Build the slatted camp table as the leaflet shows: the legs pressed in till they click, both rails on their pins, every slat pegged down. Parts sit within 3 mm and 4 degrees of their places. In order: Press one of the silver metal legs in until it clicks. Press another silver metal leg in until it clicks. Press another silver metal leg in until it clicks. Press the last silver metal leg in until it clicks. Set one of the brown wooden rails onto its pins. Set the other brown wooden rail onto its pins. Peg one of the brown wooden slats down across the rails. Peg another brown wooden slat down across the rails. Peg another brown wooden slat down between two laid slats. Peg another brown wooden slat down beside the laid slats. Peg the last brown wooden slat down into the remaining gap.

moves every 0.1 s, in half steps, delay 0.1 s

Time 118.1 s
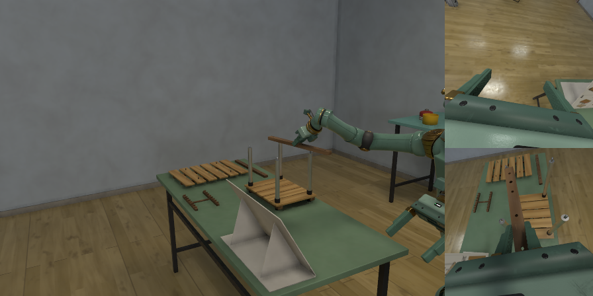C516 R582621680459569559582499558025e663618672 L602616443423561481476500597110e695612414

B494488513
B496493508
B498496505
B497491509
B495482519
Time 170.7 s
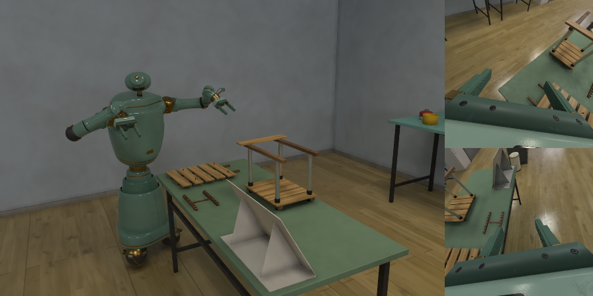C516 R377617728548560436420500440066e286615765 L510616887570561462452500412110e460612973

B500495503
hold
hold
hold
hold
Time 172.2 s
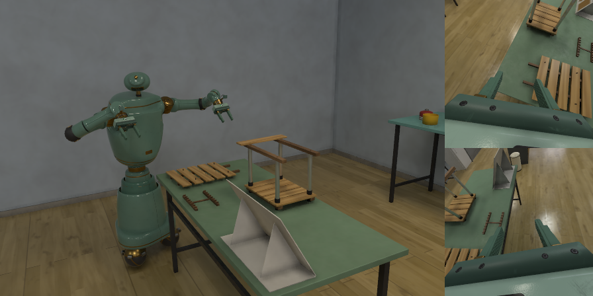C516 R378617727548560437421500439066e286615763 L505630878541571443417503444066e457614973

L490524476478534499500
L488522477475530496500
L489522478470524492500
L489522478468520489500
L491520482467516487500
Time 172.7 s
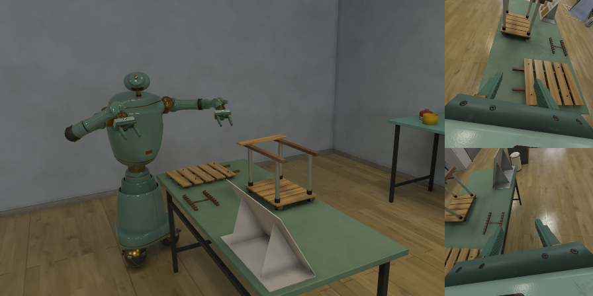C516 R378617727548560437421500439066e286615763 L502637872525556421405497469066e453616977

L490518483464512486500
L489518486463506485500
L489520486462500483500
L489520486465494484500
L488522488465490484500
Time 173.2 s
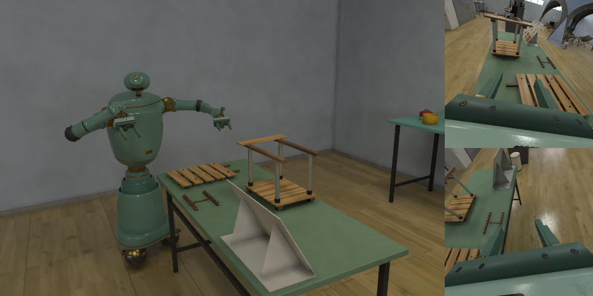C516 R378617727548560437421500439066e286615763 L500642867524525406403502475066e450619980

L487520489466486483500
L486524492467482484500
L484524493471476487500
L483528494475472489500
L479532496477468493500
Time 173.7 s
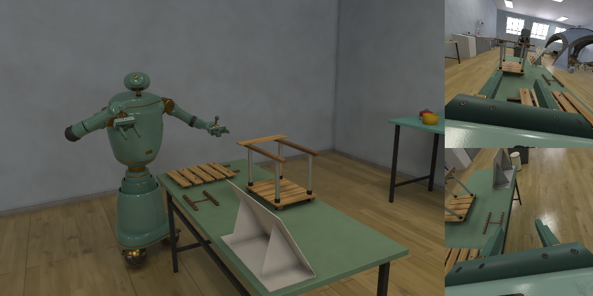C516 R378617727548560437421500439066e286615763 L497648865541496409409506459066e437649977

L477540497482466497500
L474544499490464503500
L469550502499464510500e470520492
L463558504509470518500
L461564505517478525500
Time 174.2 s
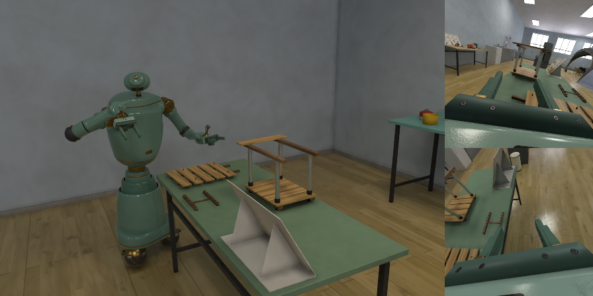C516 R378617727548560437421500439066e286615763 L490660865567489427426500432066e420667970

L463562504524490528500
L460562503528500528500
L462558502529510525500
L463554504528516523500
L466546502527520521500
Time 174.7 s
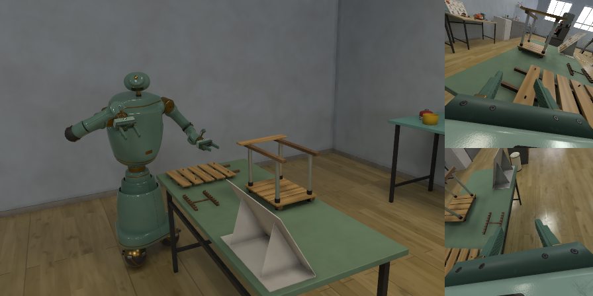C516 R378617727548560437421500439066e286615763 L480676866568521430429499430066e426660974

L468544501526524520500
L472542500524528516500
L477540500521528516500
L483534499517524513500
L489526497512520509500
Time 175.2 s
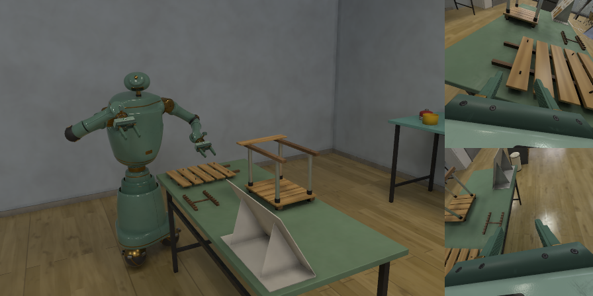C516 R378617727548560436421500439066e286615763 L473688866547545424415501447066e439647977

L495514499508512505500
L498504501
L498500501501502502500
hold
hold
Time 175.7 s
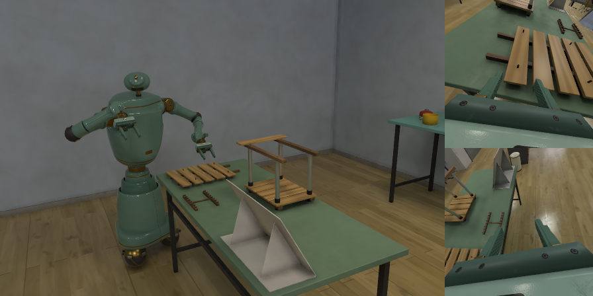C516 R378617727548560437421500439066e286615763 L472690865540550423411500454066e443642976

hold
L510516482497500499500
L522534466
L520544467
L509538480
